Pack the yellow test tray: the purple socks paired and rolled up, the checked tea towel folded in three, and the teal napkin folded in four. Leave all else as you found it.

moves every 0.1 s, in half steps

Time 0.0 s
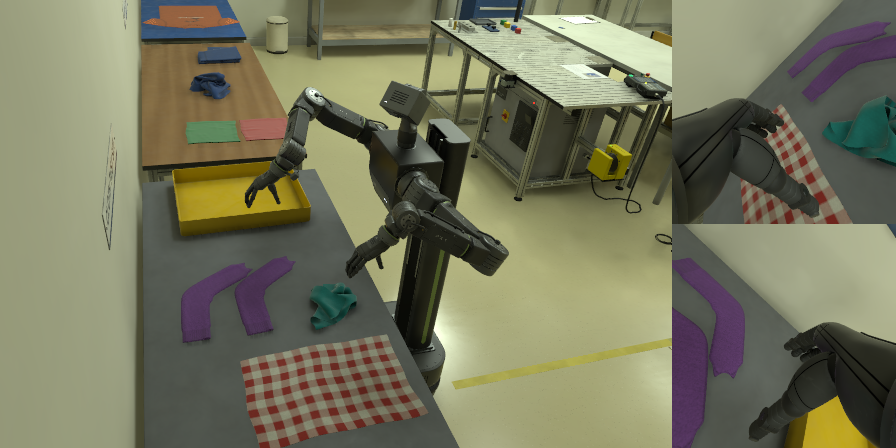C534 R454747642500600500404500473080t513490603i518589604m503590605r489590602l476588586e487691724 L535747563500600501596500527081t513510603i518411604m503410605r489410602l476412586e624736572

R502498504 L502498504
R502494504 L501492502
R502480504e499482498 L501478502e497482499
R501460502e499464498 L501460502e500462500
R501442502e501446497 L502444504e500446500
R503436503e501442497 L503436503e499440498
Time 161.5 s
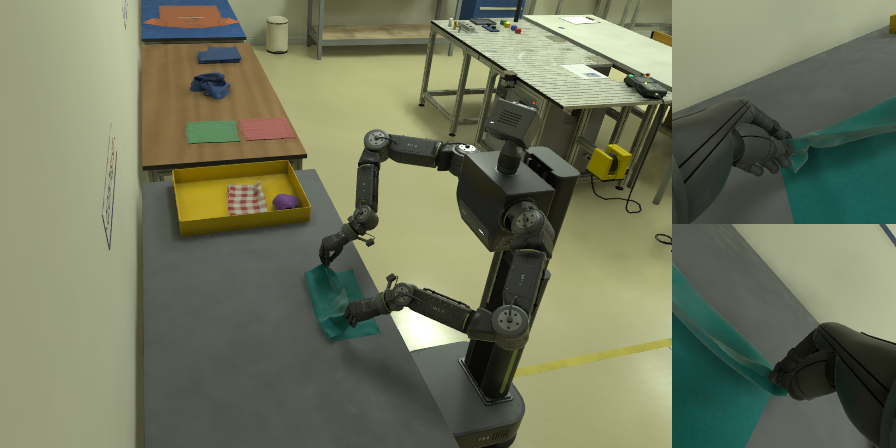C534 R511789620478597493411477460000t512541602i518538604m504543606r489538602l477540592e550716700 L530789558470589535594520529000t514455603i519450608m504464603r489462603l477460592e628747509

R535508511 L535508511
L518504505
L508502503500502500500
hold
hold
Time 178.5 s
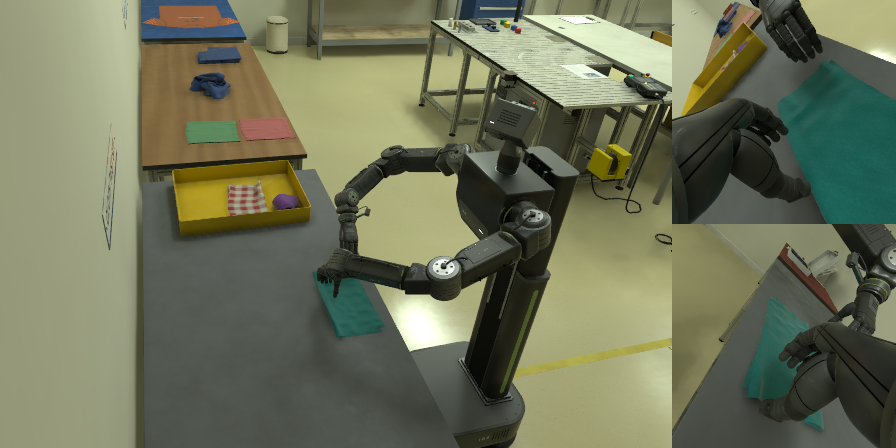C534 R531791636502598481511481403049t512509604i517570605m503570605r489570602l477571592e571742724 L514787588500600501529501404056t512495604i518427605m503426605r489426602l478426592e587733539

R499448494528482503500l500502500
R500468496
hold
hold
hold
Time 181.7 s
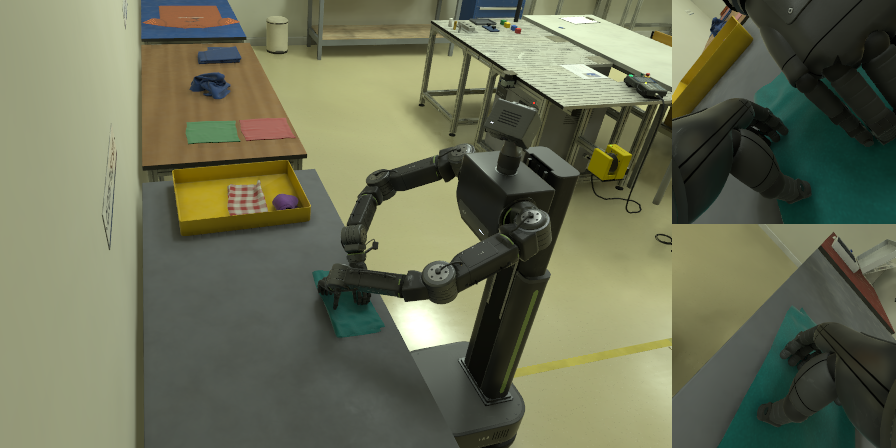C534 R540804598500600499527499404056t512505604i518574605m503573605r489574602l477576591e557750689 L515804592499600501527502404057t512496604i518427605m503427605r489426602l478426592e587742545

Rt501506500i500494500m500495500r500495500l500495500 L502512499t501494500i500505500m500505500r500505500l499505500
R500510500l500495500 L501510497
Ri500494500m500495500r500495500l500497500 Li500505500r500505500l499504500
R501508502t501506500i500494500m500495500r500495500l499501499 L501508497t501493500i500505500m500505500r500505500l500504500
Rt501506500m500495500r500495500l499502498 Li500505500m500505500r500505500l500505500
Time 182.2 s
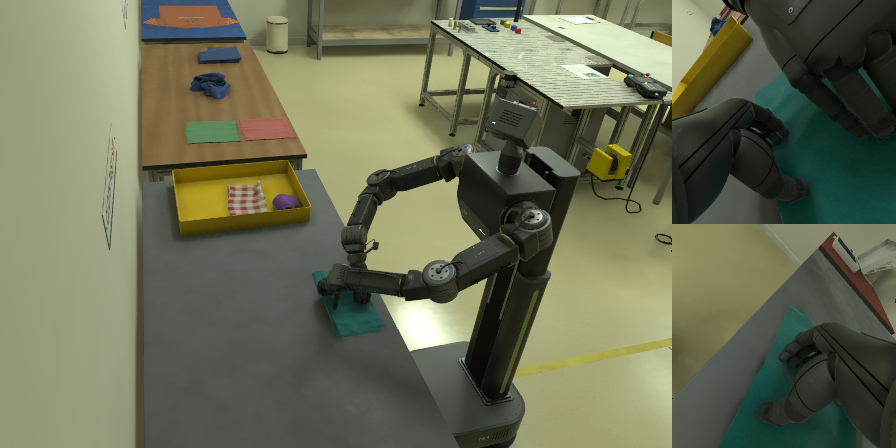C534 R540804598500600499527499404050t512506604i517569605m503568605r489568602l478568593e556750689 L515804592499600501527502404051t512495604i517430605m503431605r489432602l477432592e587742546

R499506503t501506500i500495500m500495500r500495500l499503498 Lt501493500i500505500r500505500
Rt501506500i500495500m500496500r500495500l499506498 Li500505500m500504500r500505500l500505500
Rt501507500m500496500r500495500 L502506499t501493500i500505500m500504500r500505500l500505500
Ri500495500m500496500r500494500 Li500505500m500504500r500505500l500505500
Rt500506500m500496500r500494500 Lt501494500i500505500m500504500r500505500l500505500
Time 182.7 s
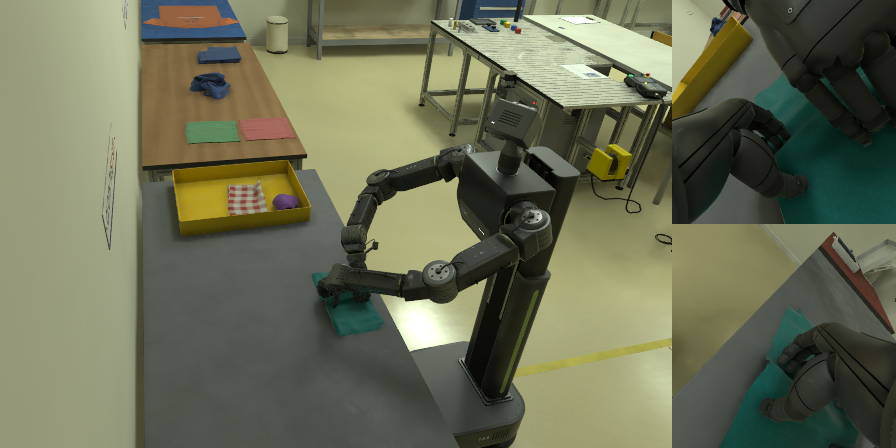C534 R540804599500600499527499404039t512511604i517563605m503562605r489560602l476575591e556750689 L515804592499600501527502404041t512490604i517436605m503438605r489441602l477441592e587742546

Ri500496500m500496500r500494500 Lt500494500i500505500m500504500r500506500l500505500
Rt500505500i500496500m500496500r500494500 Li500505500m500504500r500506500l500505500
Rt501505500i500496500m500496500r500494500 Lt500494500i500505500m500504500r500506500l500505500
Ri500496500m500496500r500494500 Li500505500m500504500r500506500l500505500
Rt501504500i500496500m500496500r500494500 Lt501495500i500505500m500504500r500506500l500505500
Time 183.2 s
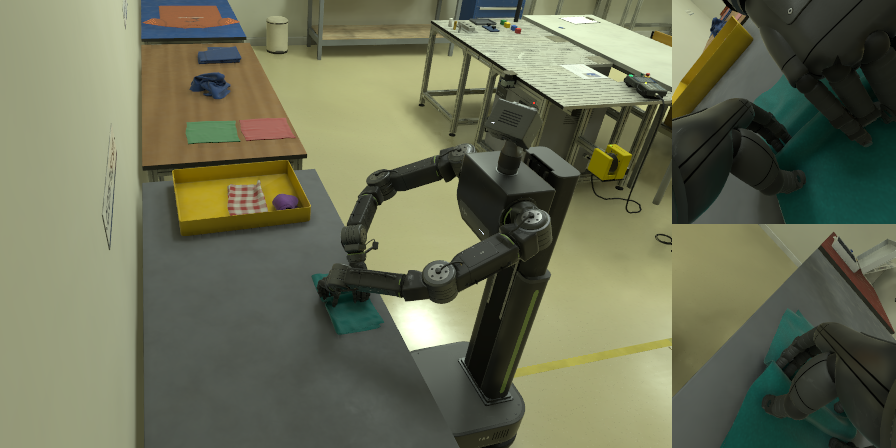C534 R540804599500600499527499404029t512515604i517558605m503556605r489550603l476575591e556750689 L515804592499600502527502404030t512485604i517442605m503444605r489450602l477448592e587742546

Rt500504500i500496500m500496500r500494500 L504508498t501495500i500505500m500504500r500506500l500506500
Rt500505500i500496500m500496500r500494500 Lt500495500i500505500m500504500r500506500l500506500
Ri500497500m500495500r500494499 Lt500495500i500505500m500504500r500506500l500506500
Rt501505500i500497500m500495500r500494499 Lt500495500i500505500m500504500r500506499l500506500
Ri500496500m500495500r500495500 L501508497t501495500i500505500m500504500r500505499
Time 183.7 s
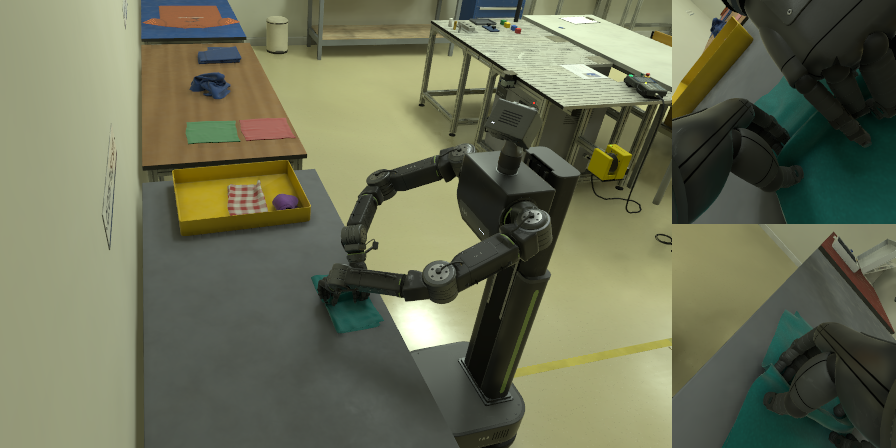C534 R540804599500600499527499404021t512517604i517552605m503550605r489541602l476575591e556750689 L515804592499600502527502404018t512480604i517448605m503450605r489459603l476457592e587742545

Rt501505500m500495500 Lt501495500i500505500m500504500
Rt501505500i500496500m500495500 Lt501494500i500505500m500504500
Rt501505500i500496500m500495500 Lt500494500i500506500m500504500
Rt501505500m500495500 Lt500494500i500506500m500505500
Rt500506500i500497500m500495500 L503506497t500494500i500506499m500505500
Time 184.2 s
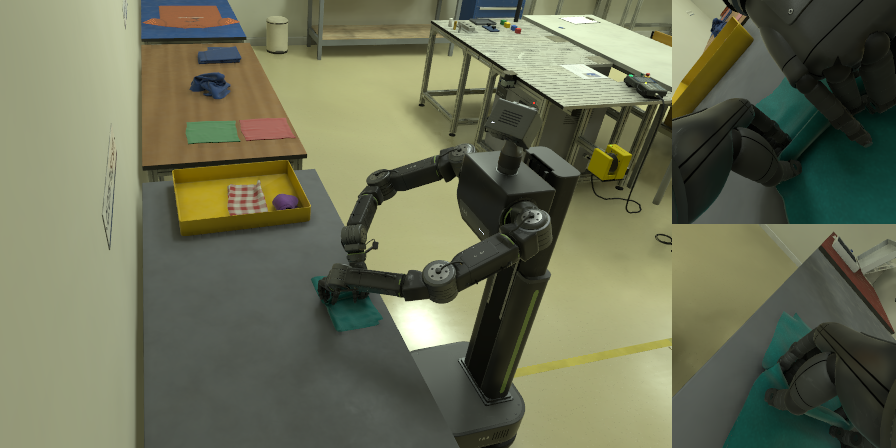C534 R540804599500600499527499404010t512521604i517546605m503543605r489538603l476575591e556750689 L515803592499600502527502404007t513475605i517455606m503456605r489462602l477460592e587742546

Ri500497501m501495500 L503508497t500493500i500507498m500505500
Rt501506500i500497501 Lt500497500i500504499
Rt501507500i500495499 Lt502483494i499509496m501505497
Rt501507500i500495499 L501508497t504469486i498517492m501509495
R503506501t501509498m500497499l500498501 Lt505461479i497521489m501511494
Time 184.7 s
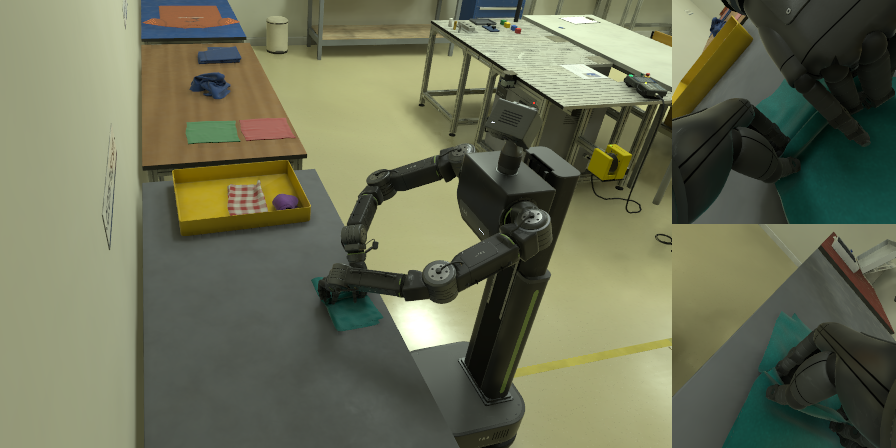C534 R539803599500600499527499404002t512525605i517541605m504539606r489538603l476575591e556750689 L515804592499600501527502404000t512471605i517459605m503459605r489461602l477460592e587742545

Rt503523491i499489495m500493496l500497501
Rt505535483i498482491m501490494
Rt506538480i498481490m502489494
Lt505462479m501511494
hold
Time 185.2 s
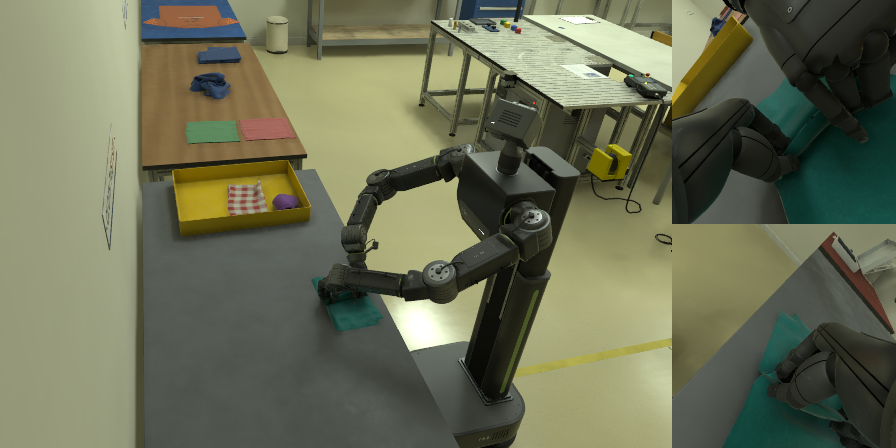C534 R540804599500600499527499404000t512527605i517539604m503539606r489538603l477572592e556750689 L515804592499600501527502404000t513471605i518459605m503460605r489461602l477460592e587742545

Ri498481489m502489493 Li496521488
hold
hold
R502506499t506537480
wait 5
R502496499 L502496499
R502482499 L502482499
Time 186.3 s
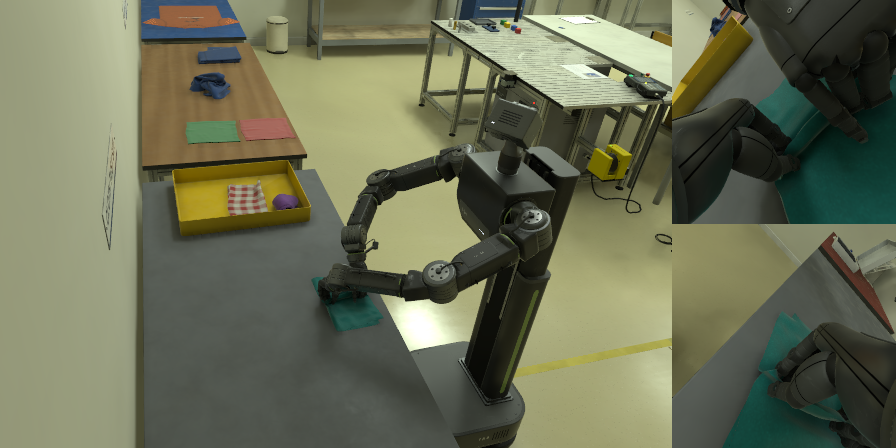C534 R540804599500600499527499404000t512527605i517540605m503539606r489538603l477572592e556750689 L515803592499600501527502404000t513471605i518459605m503460605r489461602l477460592e587742545

R502456499 L502456499
R503428501 L502428499
R503404503 L504402500
R503386503 L504386500
R503374501 L503374501e494438476
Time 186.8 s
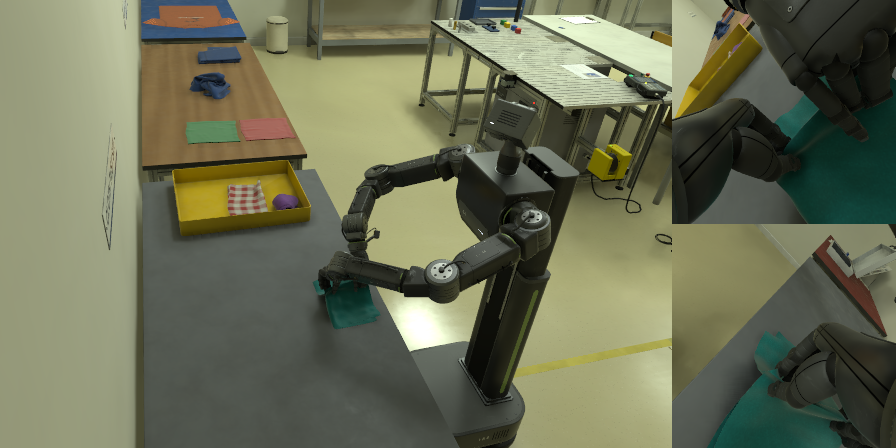C534 R539790599500600499527499404000t512528605i517540605m503539606r489538603l477572592e554745691 L515790592499600501527502404000t513471605i518459605m503460606r489461602l477460592e587736540

R501366502 L503366501e491430480
R499366509 L502364510e489428490
R498368520 L502366519e486434502
R496374537e489436524 L500372535e481436517
R494378553e492422538 L497378549e478436529
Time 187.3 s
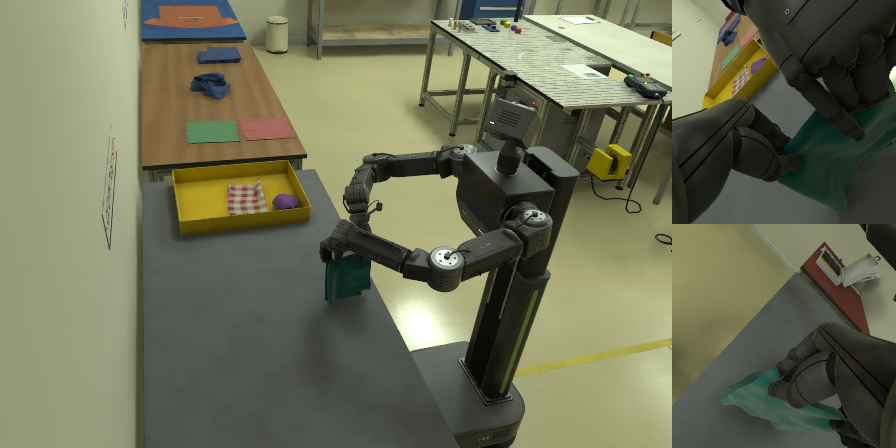C534 R539764601500600499527499404000t512528605i517540605m503539606r489538603l477572592e551733693 L515764594499600501527502404000t513471605i518459605m503460606r489461602l477460592e585722538

R492386562499498498500e498412551 L495386559499498498500
R493394564e504404555 L496394563
R493414555e507420543 L497412554
R495434544e508440534 L498434540500498500500e485466537
R498460525e505466517 L501460523
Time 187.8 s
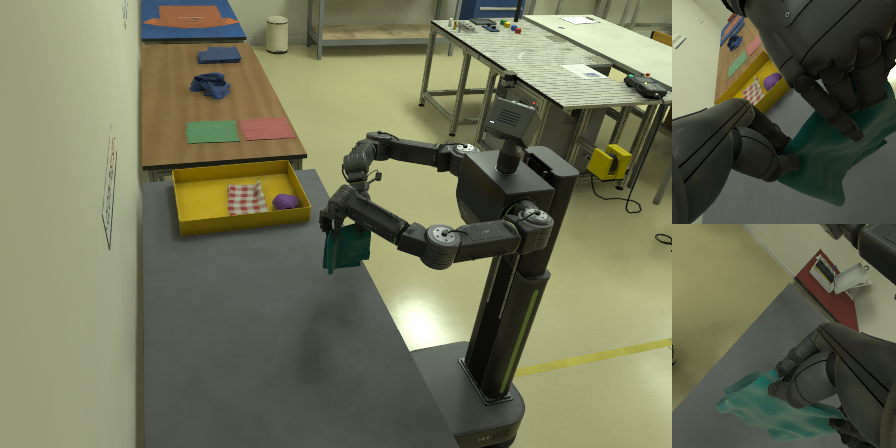C534 R537744613501600498528498404000t512528605i517540605m503539606r489538603l476572592e551716703 L513744605500600501528501404000t513471605i518459605m503460606r489461602l477460592e581710545

Re501486506
hold
hold
hold
hold
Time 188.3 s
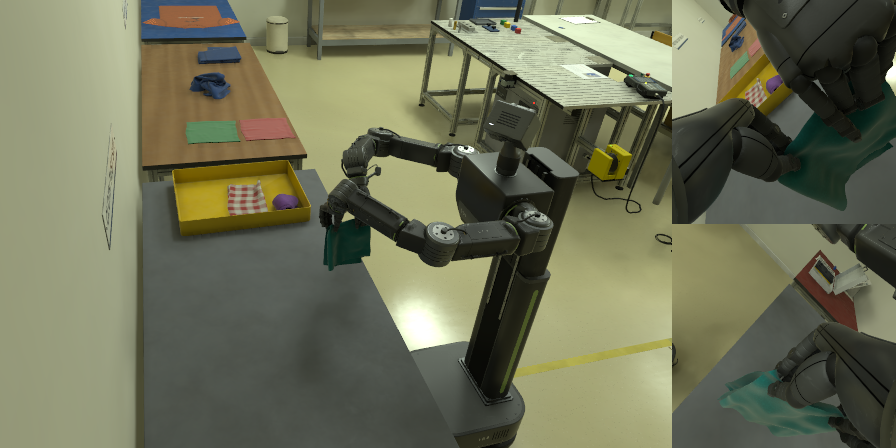C534 R537742614501600498528498404000t512528605i517540605m503539606r489538603l476572592e552714704 L513742607500600501529501404000t513471605i518459605m503460606r489461602l477460592e581710546

hold
hold
hold
hold
hold
hold
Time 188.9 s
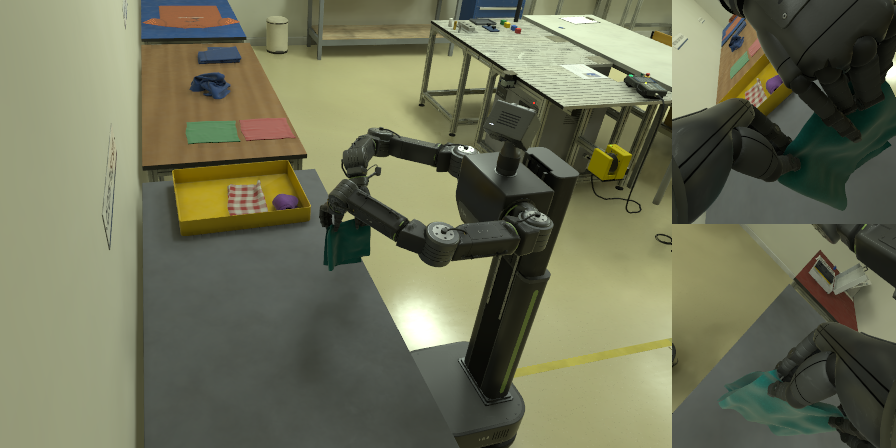C534 R537742614501600498528498404000t512528605i517540605m503539606r489538603l476572592e552714704 L513742607500600501529501404000t513471605i518459605m503460606r489461602l477460592e581710546

B500499500
B501495500
B501490500
B502485500
B502479500
